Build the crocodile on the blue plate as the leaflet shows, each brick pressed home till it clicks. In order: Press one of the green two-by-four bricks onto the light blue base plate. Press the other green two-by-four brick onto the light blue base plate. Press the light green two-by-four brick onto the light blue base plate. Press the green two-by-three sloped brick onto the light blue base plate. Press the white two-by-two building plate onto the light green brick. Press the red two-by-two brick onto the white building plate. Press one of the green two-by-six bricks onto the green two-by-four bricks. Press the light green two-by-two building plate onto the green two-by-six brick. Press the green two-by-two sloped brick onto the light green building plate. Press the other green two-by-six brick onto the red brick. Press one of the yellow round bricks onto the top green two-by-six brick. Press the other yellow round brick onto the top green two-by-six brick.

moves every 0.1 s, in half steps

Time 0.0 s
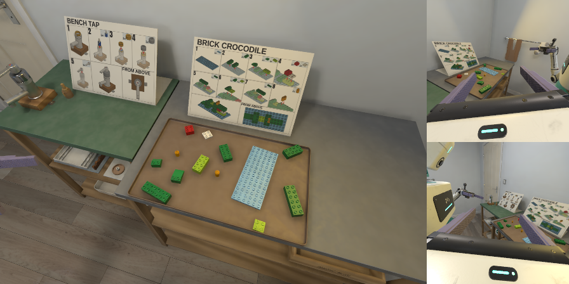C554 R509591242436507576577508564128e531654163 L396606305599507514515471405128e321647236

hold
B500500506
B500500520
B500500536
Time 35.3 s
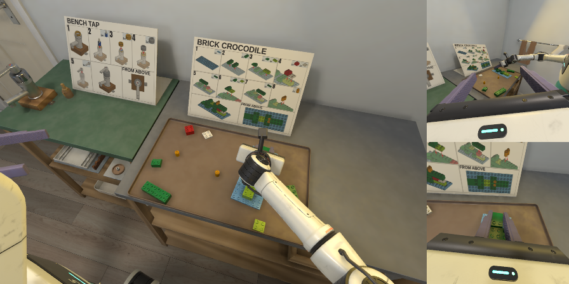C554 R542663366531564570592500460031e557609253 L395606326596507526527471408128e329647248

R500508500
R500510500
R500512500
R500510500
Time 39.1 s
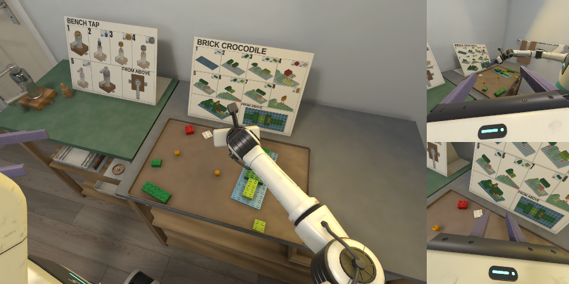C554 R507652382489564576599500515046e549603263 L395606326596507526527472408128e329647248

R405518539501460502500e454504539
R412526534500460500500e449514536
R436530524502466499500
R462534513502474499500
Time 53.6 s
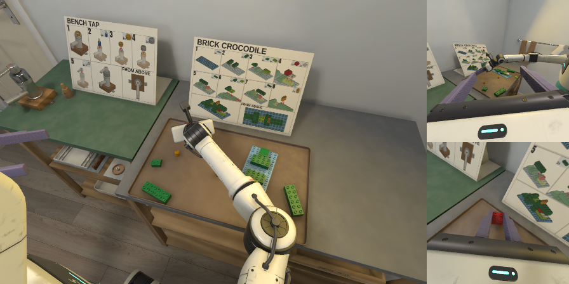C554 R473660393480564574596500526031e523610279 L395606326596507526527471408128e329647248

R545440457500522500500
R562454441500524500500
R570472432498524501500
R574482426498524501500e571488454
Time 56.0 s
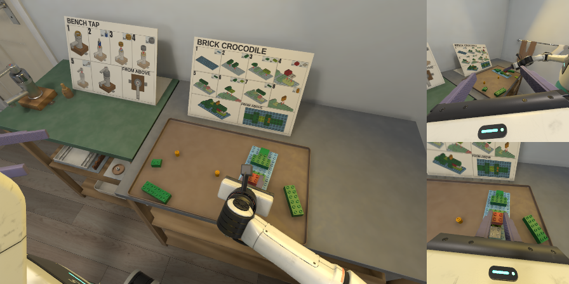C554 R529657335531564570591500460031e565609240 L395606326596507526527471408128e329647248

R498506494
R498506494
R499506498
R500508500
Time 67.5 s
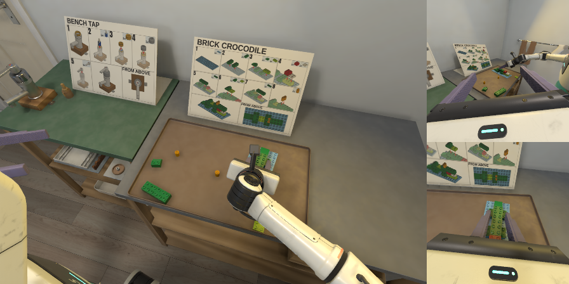C554 R535655349531564570591500460042e563606245 L395606326596507526527471408128e329647248

R494452428491496505504
R493470405489496506500
R492490397489496504500e528480433
R491504393489496504500
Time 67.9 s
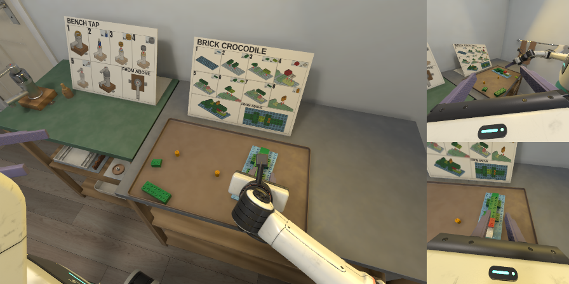C554 R533648333527569567593500462042e569600233 L395606326596507526527471408128e329647248

R491516393489496504500
R492530397487496505500
R491542406487496505500
R492548433491498503500
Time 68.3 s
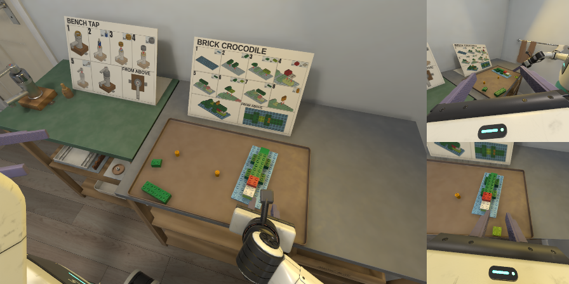C554 R531654308522576562594500466046e572601217 L395606326596507526527471408128e329647248

R496546463494498502500
R499530484
R500510494496500501500
hold
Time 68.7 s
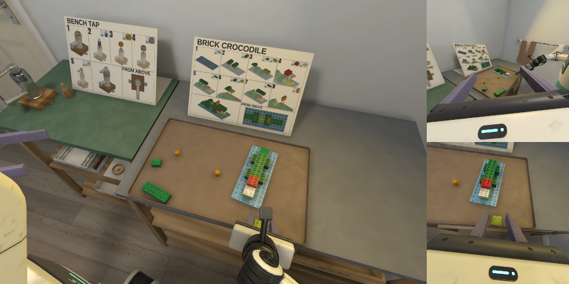C554 R531660303521578559594500466046e572603213 L395606326596507526527472408128e329647248

hold
R500524500e499506503
R500546500e499512503
R499544498
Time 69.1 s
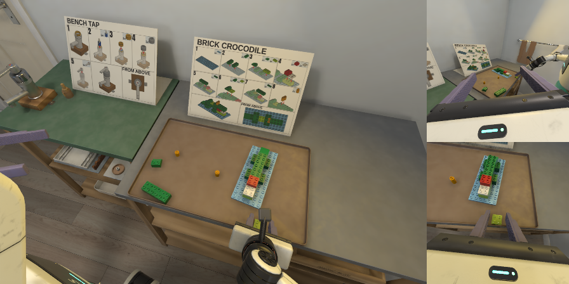C554 R531665303521578559594500466046e572604214 L395606326596507526527471408128e330647248

R499528498
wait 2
R500500500
R500500500500500500460
R500500500500500500460
R500500500500500500460
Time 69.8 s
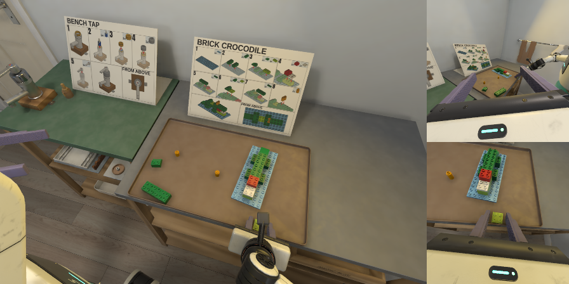C554 R531669303521578559594500466046e572606214 L395606326596507526527471408128e330647248

hold
hold
R502500499500500500469
hold
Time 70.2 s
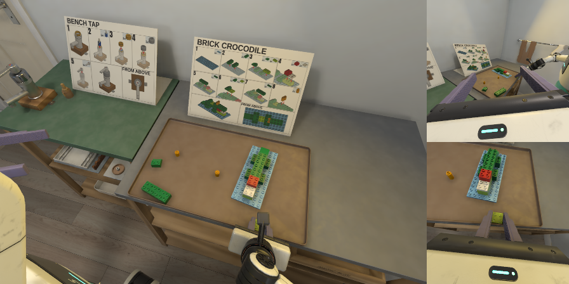C554 R531669303521578559594500466031e572606213 L395606326596507526527471408128e330647248

R500500500
R498488501
R500468500
R501446508
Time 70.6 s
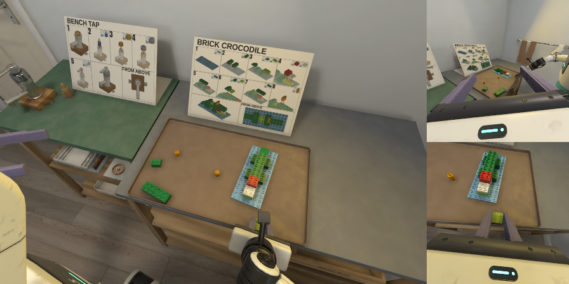C554 R531665303521578559594500466031e572605213 L395606326596507526527471408128e330647248

R502428525500502500500
R504428547
R506444568500504500500e493474560
R507462582e486480570
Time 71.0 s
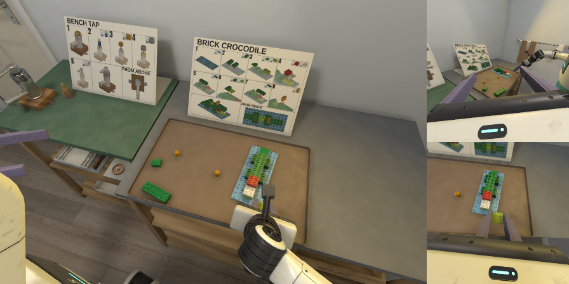C554 R531652310522578559594500465031e572599221 L395606326596507526527471408128e330647248

R508474590502502499500e484486569
R506484593502502499500
R506492593502504499500
R506504593502504499500
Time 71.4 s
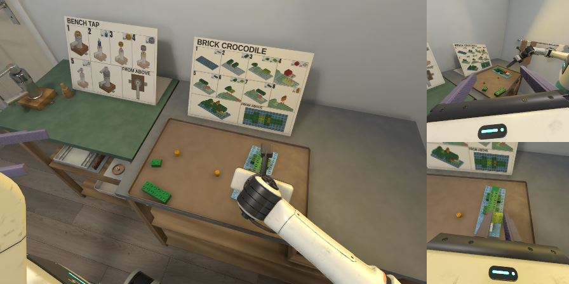C554 R533647332524578558593500462031e567597237 L395606326596507526527471408128e329647248

R508516592502504499500
R507528576
R504536549502502499500
R504530524
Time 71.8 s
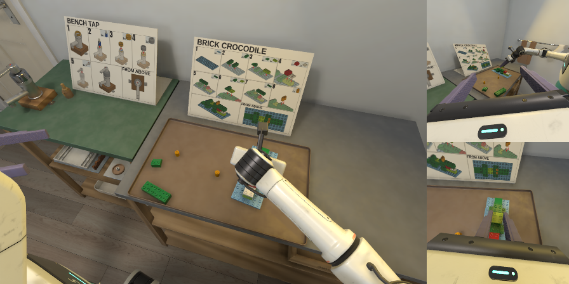C554 R534652348525578557592500460031e561600249 L395606326596507526527471408128e329647248

hold
hold
hold
hold
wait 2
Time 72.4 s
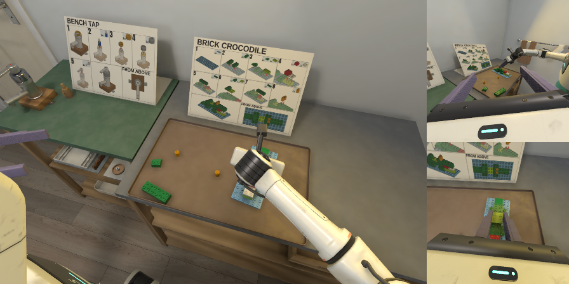C554 R535654349525578558592500460031e561601249 L395606326596507526527471408128e329647248

hold
R500504500
R500506500
R500506500
R499506498
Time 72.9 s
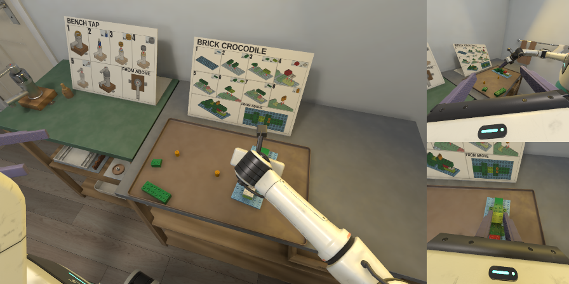C554 R535655349525578558592500460031e561602249 L395606326596507526527471408128e330647248

R499508498
R500510500
R501512502e500500500
R500512500e500500500
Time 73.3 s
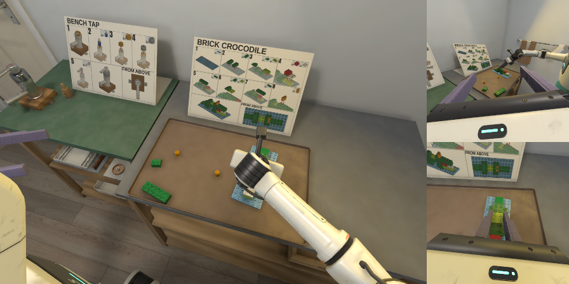C554 R535657349525577558592500460031e561602249 L395606325596507526527472408128e330647248

hold
hold
R500502500
R500496500
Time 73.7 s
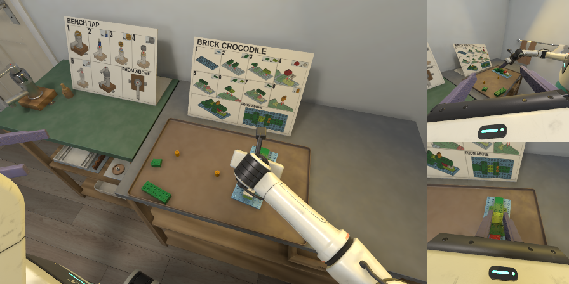C554 R535657349525578558592500460031e561602249 L395606326596507526527471408128e330647248

R500494500500500500500
hold
R501500502
R499506503
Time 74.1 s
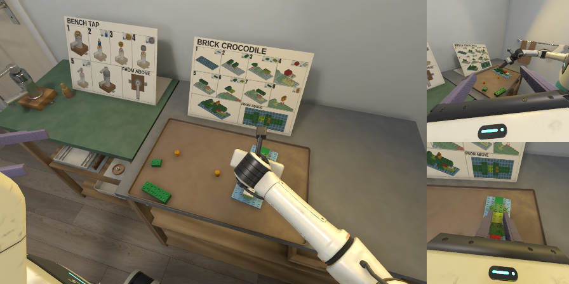C554 R535657350525577558592500460031e561602249 L395606326596507526527471408128e329647248

R498510501
R499512498
hold
hold
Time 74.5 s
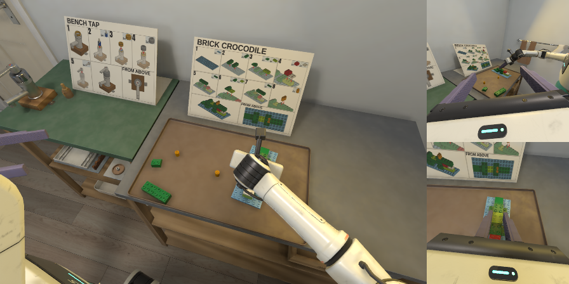C554 R535657350526577559592500460031e561602249 L395606325596507526527472408128e330647248

R499520498
R499528498
R499528498496500501500
R499526498492500503500
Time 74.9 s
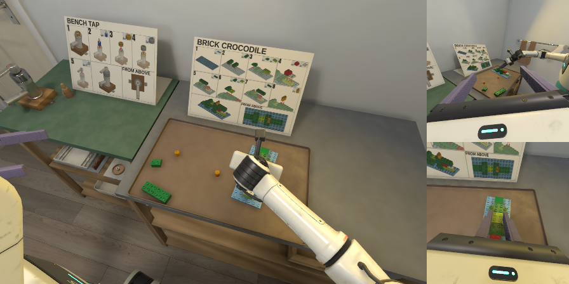C554 R535658350526576559592500460031e561603249 L395606325596507526527472408128e330647248

hold
R499524498493500504500
R499518498496500501500
R499510498498500501500
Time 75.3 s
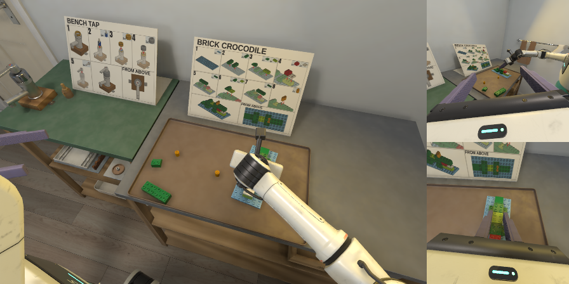C554 R535658350526577558592500460031e561603249 L395606325596507526527472408128e330647248

R499508498500500500500
hold
hold
R499504498
R499502498500500500511
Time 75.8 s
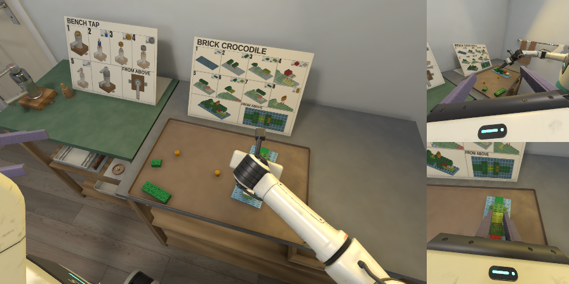C554 R535658350526577559592500460031e561603249 L395606326596507526527471408128e329647248

hold
R500500500
hold
hold
hold
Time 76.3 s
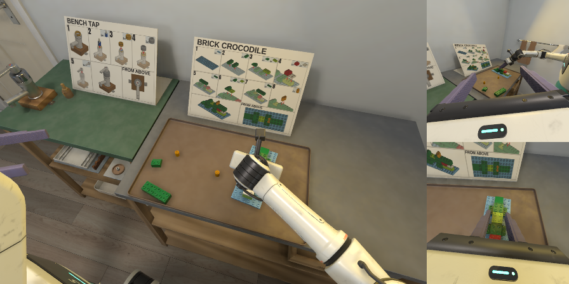C554 R535658350526577559592500460042e561603249 L395606326596507526527471408128e329647248

R500476500
R494454500502498499500
R461450505504494499500e494472513
R429458508504488499504
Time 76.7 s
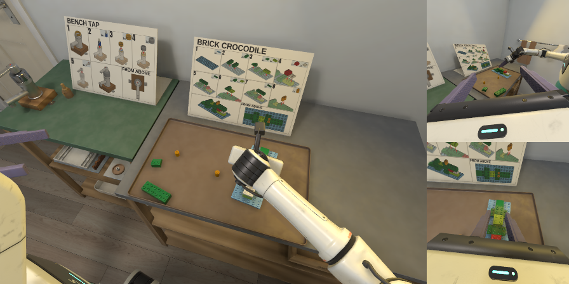C554 R531650350525576560592500462042e561599250 L395606325596507526527472408128e330647248

R408472510504486499500
R402484510506488498500
R400492511506490498500
R398496510506490498500
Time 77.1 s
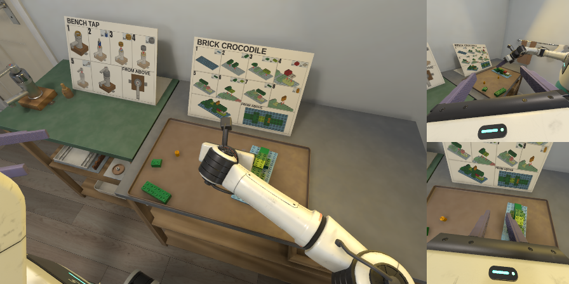C554 R510645352520573565596500470046e554598259 L395606326596507526527471408128e330647248

R400500509506488498500e453496548
R400504509504488499500e449496547
R400504511504490501500
R400506511504490501500
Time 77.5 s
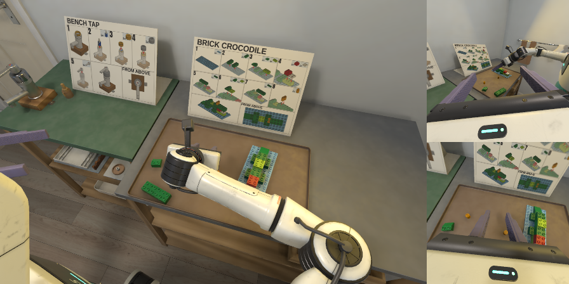C554 R491646354516571569597500477046e542598270 L395606326596507526527471408128e329647249

R400510509506488498500
R401514508506488498500
R401520508504490501500
R402522510504490501500
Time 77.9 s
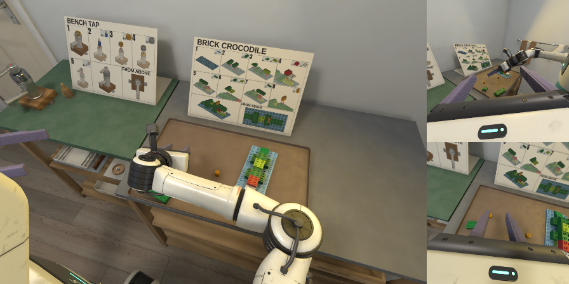C554 R466649357510568573599500486046e528601278 L395606326596507526527471408128e329647249

R404530510506488500500
R413538506506486500500
R439542506506488500500
R465540503504492501500e480516503
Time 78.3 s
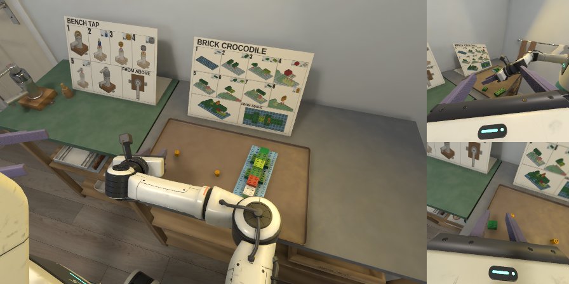C554 R448657359505565576600499495046e516607282 L395606326596507526527471408128e329647249

R485524501e494506500
hold
hold
hold
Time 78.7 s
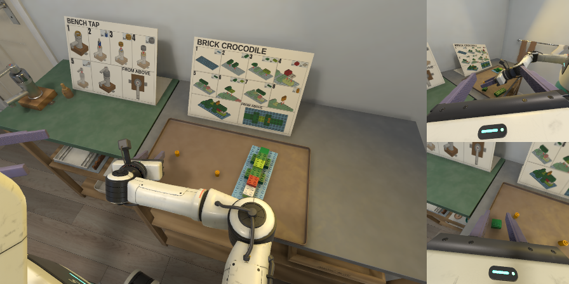C554 R446660359503564577600500496046e515607282 L395606326596507526527471408128e329647248

R502520499
R501540497500498500500
R501540497
R502526499
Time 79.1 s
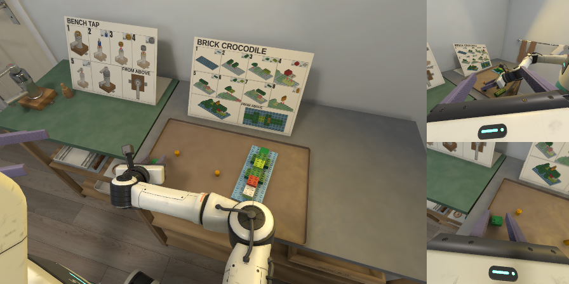C554 R446666358502564577600500497046e515611282 L395606326596507526527471408128e329647248

R500512500
R500504500
hold
R500500500500500500460
R500500500500500500460
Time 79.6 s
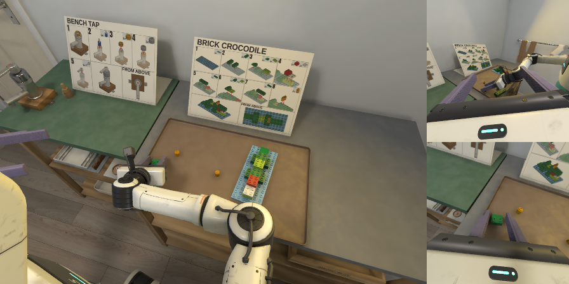C554 R447668358502564577600500497046e515612282 L395606326596507526527471408128e329647248

R500500500500500500460
hold
R500500500500500500469
hold
R500496500
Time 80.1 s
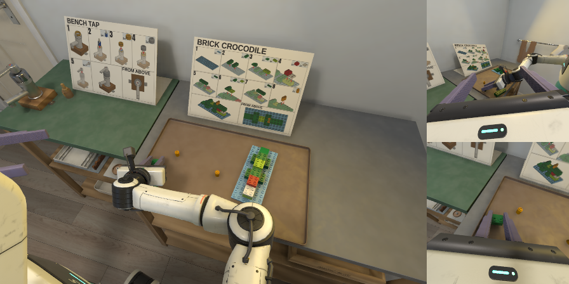C554 R447668358502564577600500497031e515612282 L395606326596507526527471408128e329647248

R500476500
R504452501500502500500
R528436501500506500500
R555432500500510500500
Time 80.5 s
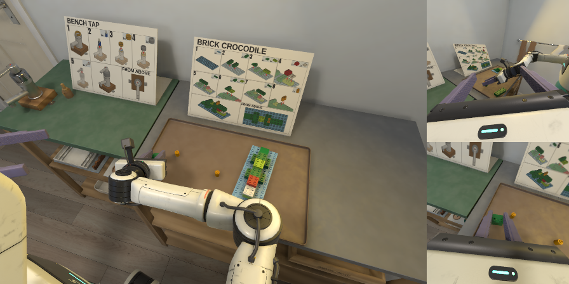C554 R451657358504564577600500494031e517607282 L395606326596507526527471408128e329647248

R581446502500512500500
R596462501500512500500
R604474500500512500500e570476470
R606480502499512498500 Le500498500
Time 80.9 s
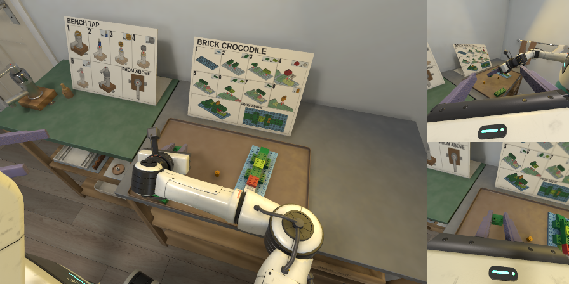C554 R472648358511564576599500485031e531602277 L395606326596507526527472408128e330646248

R604486502499512498500
R604490502500510500500
R604490502500510500500e561490456
R606496500500512500500e555488456
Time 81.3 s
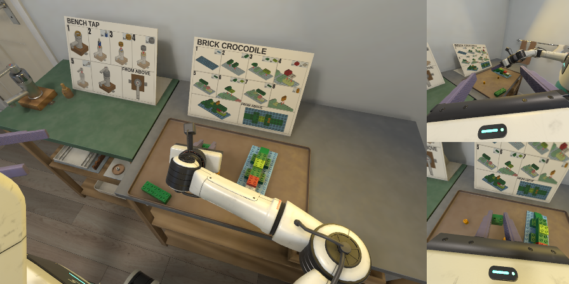C554 R495646359517564575597500478031e545600268 L395606326596507526527472408128e329647248

R606500500500512500500
R606502502500512500500
R606504502500512500500
R606508500499512498500
